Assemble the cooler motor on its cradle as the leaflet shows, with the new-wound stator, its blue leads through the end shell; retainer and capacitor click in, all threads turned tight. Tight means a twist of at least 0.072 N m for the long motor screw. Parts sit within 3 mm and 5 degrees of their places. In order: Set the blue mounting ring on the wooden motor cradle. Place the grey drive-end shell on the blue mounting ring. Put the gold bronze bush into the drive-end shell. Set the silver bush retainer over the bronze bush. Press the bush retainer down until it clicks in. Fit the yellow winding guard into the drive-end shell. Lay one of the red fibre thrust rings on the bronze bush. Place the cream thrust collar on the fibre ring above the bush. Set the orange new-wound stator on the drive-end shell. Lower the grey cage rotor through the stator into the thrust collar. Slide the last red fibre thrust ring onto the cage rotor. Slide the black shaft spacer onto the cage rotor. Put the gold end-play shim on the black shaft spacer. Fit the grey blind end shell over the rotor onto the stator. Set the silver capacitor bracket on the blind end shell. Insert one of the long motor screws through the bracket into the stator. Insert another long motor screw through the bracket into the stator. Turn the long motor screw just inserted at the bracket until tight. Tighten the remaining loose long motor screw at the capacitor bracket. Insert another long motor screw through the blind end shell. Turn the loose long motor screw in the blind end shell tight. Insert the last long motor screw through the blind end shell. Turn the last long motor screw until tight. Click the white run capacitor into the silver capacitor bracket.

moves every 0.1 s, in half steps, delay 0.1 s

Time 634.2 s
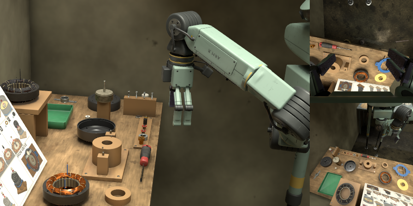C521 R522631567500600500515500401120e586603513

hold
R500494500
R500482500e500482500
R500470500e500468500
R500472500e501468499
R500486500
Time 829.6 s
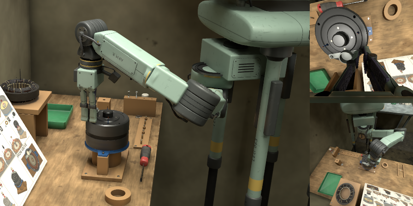C521 R461646596500600500476500403013e532614550

R500502500500492500500
R499502499500456500500
R498502496500420500500e524462509
R500502494500404500500
R501502493500398500500
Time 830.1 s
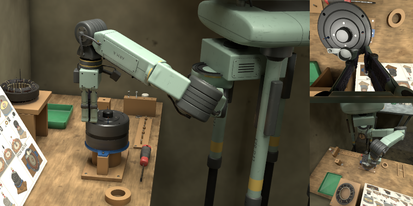C521 R460646596500600500506500400014e534610551

R503502494500398500500
R503502494500398500500e519480506
R503502494500398500500e508500497
R504502496500398500500e507500498
R506502497500398500500e506504497
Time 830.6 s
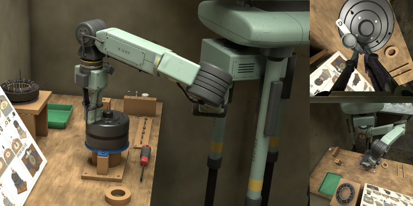C521 R461646595500600500584500446014e539603553

R507502498500400500500e507502498
R506500500500400500500e506500500
R504500501500408500500e504498501
R503502503500442500500e501502499
R501502501499480499500
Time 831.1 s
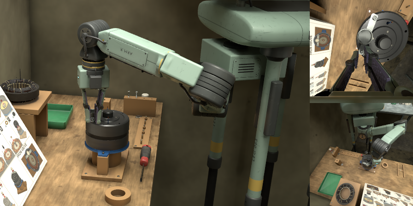C521 R463646594500600500594500535014e541603553

R500502500
R500502500500500500500
R500502500500500500493
hold
hold
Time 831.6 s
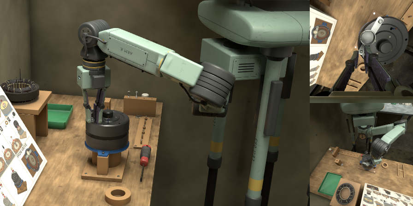C521 R463646595500600500590500543014e541603553

hold
hold
R500502500500500500497
R499502499500508500500
R497502497500542500500
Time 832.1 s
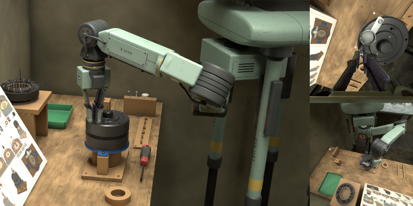C521 R463646595501600500590500543008e541603553

R496502499500580500500
R493502499500596500500
R494502500501600501500e483528492
R494502500501598501500e491512498
R493502502500600500500e496504499
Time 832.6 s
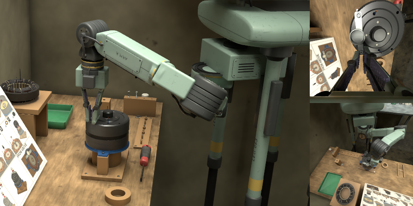C521 R462646594500600500597500477007e536611550

R494502503500600500500e492504500
R496502504500600500500e497494503
R496502504500600500500e496504499
R496502504500600500500e497500500
R497502506500600500500e493508499
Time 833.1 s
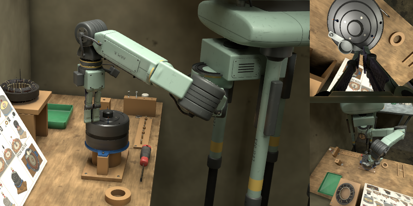C521 R461646595500600500539500408007e534611550

R499502504500592500500
R500502503500560500500
hold
hold
hold
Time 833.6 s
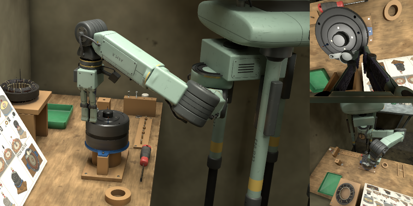C521 R461646596500600500477500403007e532615550

R499502499501500501506
hold
R500502500
hold
R500502500500472500500
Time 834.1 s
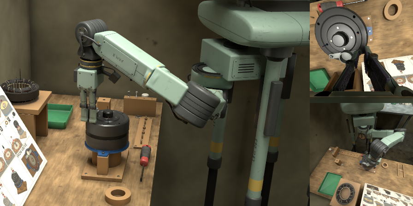C521 R461646596500600500477500403013e532615549

R500502497500426500500
R500502494500392500500e529448513
R500502494500378500500
R501502493500380500500
R503502494500380500500e520474510
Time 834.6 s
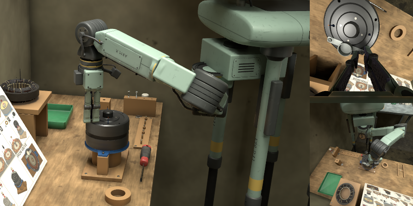C521 R461646595500600500544500410014e537606552

R505502494500380500500e508498500
R506502497500382500500e506504497
R506502497500382500500e508498500
R507502498500382500500e506502500
R506500500500408500500e506498500
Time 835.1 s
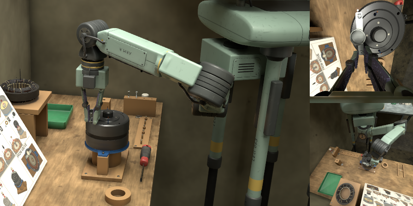C521 R462646595500600500600500499014e540602553

R503502500500454500500
R500502500
hold
hold
R500502500500500500493
hold
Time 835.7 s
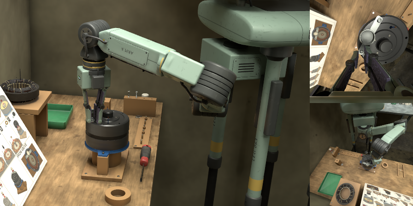C521 R463646594500600500592500540014e541602553

hold
hold
hold
hold
R497502500500528500500
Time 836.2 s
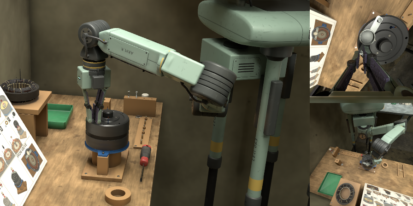C521 R463646594500600500591500540008e541602553

R494502500500574500500
R494502500500606500500
R493502502500616500500e470542489
R493502502500618500500e483522495
R493502505500620500500e493506499
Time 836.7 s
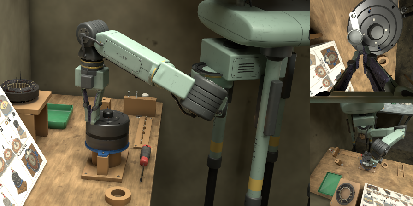C521 R462646594500600500593500464008e536610550

R495502506500620500500e492502500
R496502507500620500500e494500500
R497502506500618500500e496500502
R499502507500618500500e492506500
R500502506500592500500
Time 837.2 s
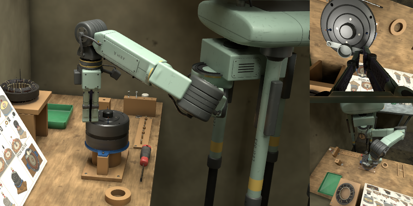C521 R460646596500600500508500400008e534611550

R500502503500544500500
hold
hold
R500502500500500500506
hold
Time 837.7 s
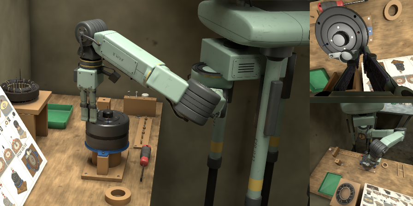C521 R461646596500600500477500403008e532614550

hold
hold
R500502500500490500500
R500502497500450500500e517476505
R500502494500410500500
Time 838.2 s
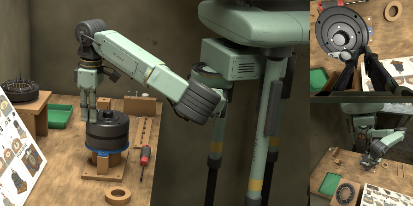C521 R461646596500600500484500401014e532613550

R500502494500390500500
R501502493500382500500
R501502493500384500500e520474508
R503502494500384500500e513494501
R504502496500388500500e511496500
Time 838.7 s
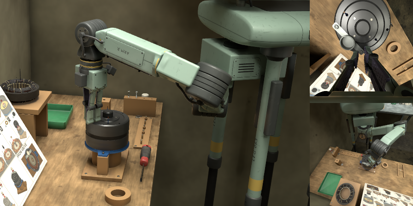C521 R461646595501600500576500435014e538603553

R507502495499384501500e510500498
R507502498499384501500e504506496
R506502500500394500500e507496501
R503502500500434500500
R500502500500476500500
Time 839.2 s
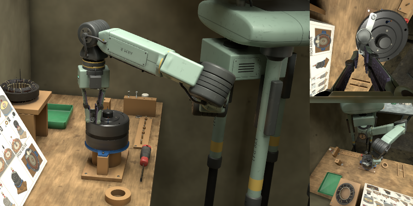C521 R463646594500600500595500530015e541602553

hold
hold
R499502501500502500493
hold
hold
hold
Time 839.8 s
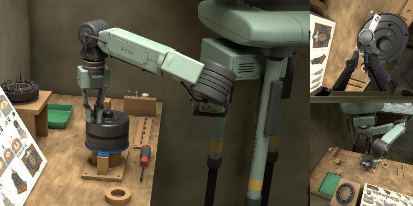C521 R463646594500600500594500534010e541601553

hold
hold
R497502500500526500497
R494502500500570500500
R494502500500604500500
R493502502500614500500
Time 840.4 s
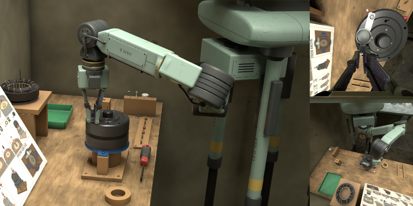C521 R462646594500600500599500511008e539605552

R493502502500618500500e481526494
R493502505500616500500e492504500
R495502506500616500500e494502500
R496502507501616501500e499496501
R497502506500614500500e493508499
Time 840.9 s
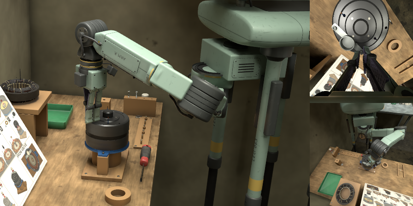C521 R461646595500600500556500417008e534611550

R499502507500616500500e491512498
R500502506500592500500e496504499
R500502503500544500500
R500502500500512500500
hold
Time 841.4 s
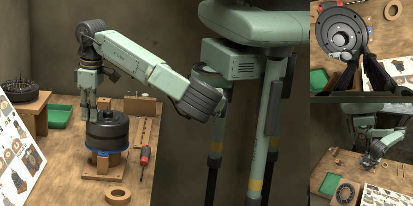C521 R461646596500600500477500403008e533612550

hold
R500502500500500500506
hold
hold
hold
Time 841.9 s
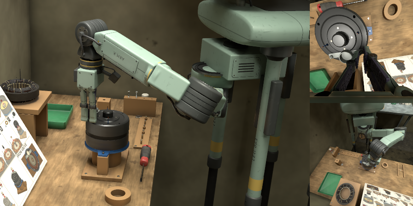C521 R461646596500600500476500403013e533612550

R499502499500472500500
R498502496500426500500
R500502494500392500500e530450514
R501504493500384500500
R501504493500406500500e520472510
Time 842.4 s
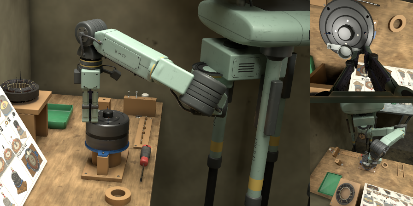C521 R461646596500600500521500402013e536606552

R500504497500454500500
R499502499500486500500
R499502499
hold
R499504499500498500493
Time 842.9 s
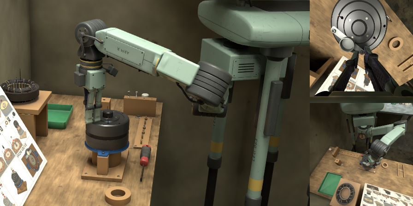C521 R461646595500600500559500419014e539602553

R499504499500498500493
R500504497499500501487
hold
hold
hold
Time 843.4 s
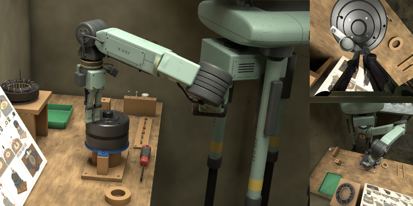C521 R461646595500600500559500419008e539603553

hold
hold
R497504500500516500500
R496504502500548500500
R497504503500570500500
R497504503500576500500
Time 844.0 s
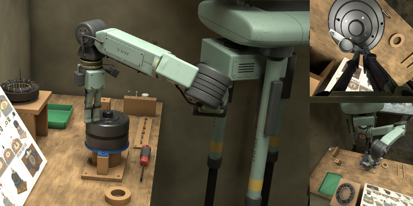C521 R461646595500600500545500411007e537605552

R497504503500578500500
R499506504500578500500e481534491
R499506504500562500500
R499506501500530500500
hold
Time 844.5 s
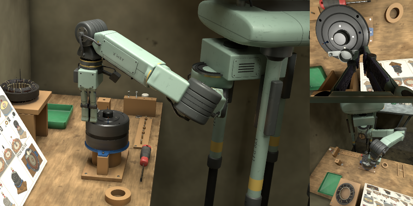C521 R461646596500600500480500402007e532613550

hold
R499504499500500500510
R499502499500492500506
R500502497500452500500
R500502497500408500500
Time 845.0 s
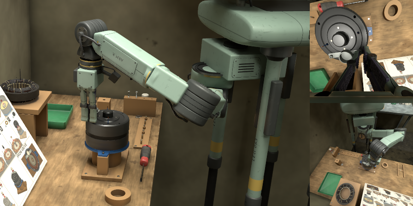C521 R461646596500600500479500402011e532614550

R500504494500388500500e533448514
R501504493500390500500
R500504494499430501500
R498504496
hold
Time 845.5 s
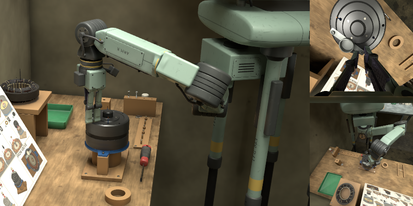C521 R461646595500600500558500418013e538603553

R499504499500498500500
hold
hold
R499504499500500500493
R499504499500500500493
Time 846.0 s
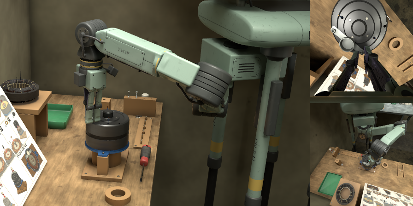C521 R461646595500600500559500420013e539603553

R499504499500500500493
R500504497499500501489
hold
hold
hold
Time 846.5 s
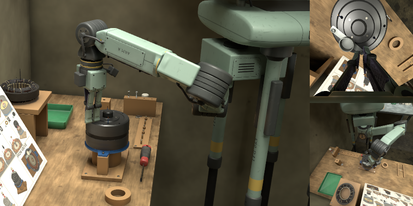C521 R461646595500600500559500419008e539603553

hold
hold
hold
R499504499500504500500
R497504500500532500500
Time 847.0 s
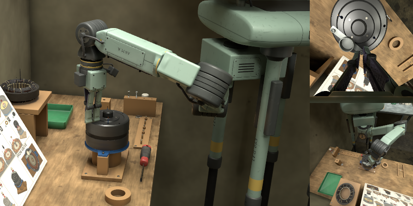C521 R461646595500600500559500419007e539603553

R497504503500562500500
R497504503500576500500
R499504504500580500500e480534490
R499506504500578500500
R499506504500574500500
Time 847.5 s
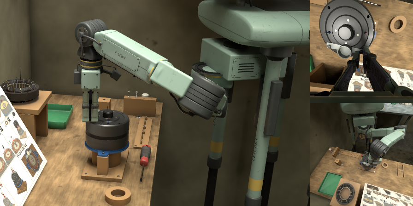C521 R461646596500600500504500400007e535610550

R499506501500546500500
R500506500500518500500
hold
hold
R500504500500502500510
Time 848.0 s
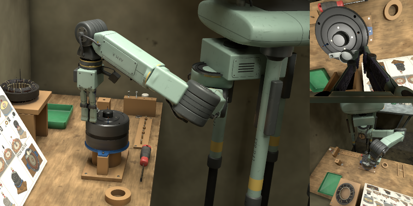C521 R461646596500600500477500403007e532614549

R499502499500492500506
R500502497500452500500
R500504494500408500500e526458510
R501504493500388500500
R501504493500392500500
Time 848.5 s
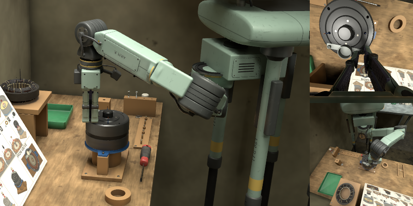C521 R461646596500600500522500402013e535610550

R498504496500430500500
hold
hold
hold
R499504499499500501493
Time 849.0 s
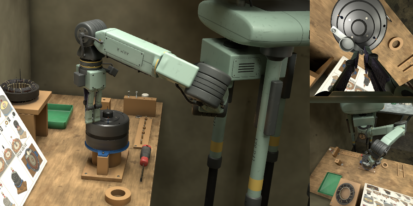C521 R461646595501600500559500419013e538603553

R499504499499500501493
R499504499500498500493
R500504497500498500490
R499504499
hold
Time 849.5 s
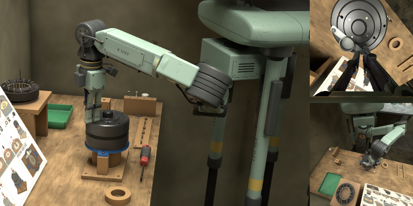C521 R461646595500600500560500420008e538603553

hold
hold
R497504500500518500500
R499504501500548500500e490520493
R497504503500572500500
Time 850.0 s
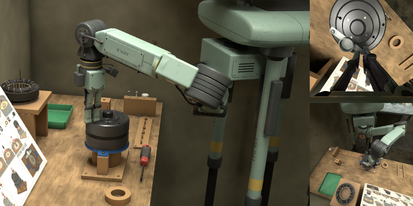C521 R461646595500600500552500414007e538604552

R499506504500580500500
R499506504500578500500
R500506503500580500500
R500506503500560500500e487526493
R500506500500530500500
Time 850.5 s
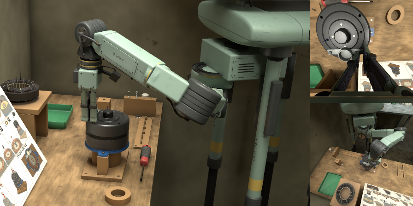C521 R460646596500600500484500401007e532613550

hold
hold
R500504500500502500510
R500502497500494500506
R500502497500452500500
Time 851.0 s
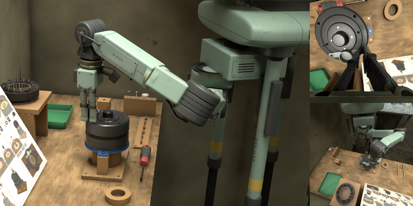C521 R460646596500600500477500403010e532614550

R501504496500408500500
R501504493500386500500e533448514
R501504493500390500500
R500504494500428500500
hold
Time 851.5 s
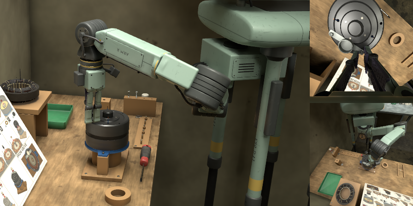C521 R461646595500600500555500417013e538605552

hold
R499504499499498501500
hold
hold
R499504499500500500493
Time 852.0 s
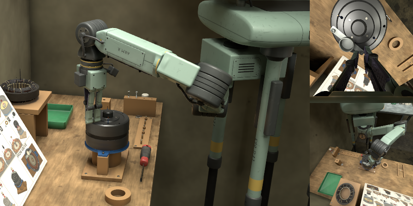C521 R461646595500600500560500420013e539603553

R497504497500500500493
R497504497500500500493
R499504499500500500491
hold
hold
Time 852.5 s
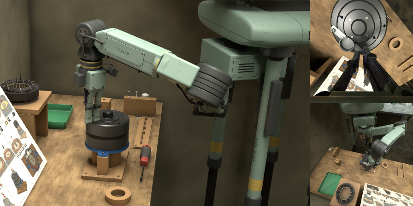C521 R461646595500600501559500420008e539603553

hold
hold
R499504499499506501500
R497504500499532501500
R497504503500562500500
R497506503500576500500e480534490
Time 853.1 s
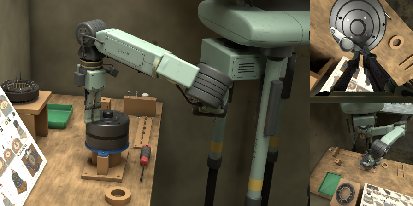C521 R461646595500600500552500414008e538605552

R499506504500580500500
R502506504499580499500
R502506504499574499500
R503506503500548500500
hold
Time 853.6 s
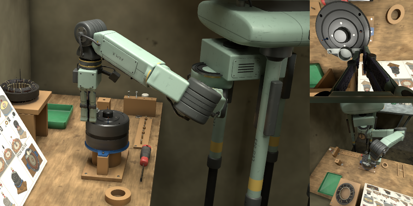C521 R460646596500600500484500401007e532614550

hold
hold
R504504498500500497510
R504504498500494497507
R504502496499452499500
